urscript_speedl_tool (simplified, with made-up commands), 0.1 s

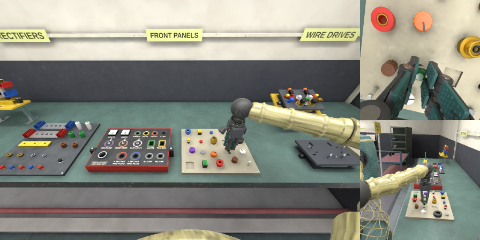R 259 557 501, 0 100 1, 0 -1 100, 16. Base. Head -12 38. Camera 1432, 0 61 79, 100 0 0

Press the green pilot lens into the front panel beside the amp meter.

speedl(in_tool([0.211, 0.054, -0.051, 0.00, 0.00, 0.00]), a=5)
rq_move(255)
set_base([0.000, 0.000, 0.00])
set_head([0.00, 0.00])
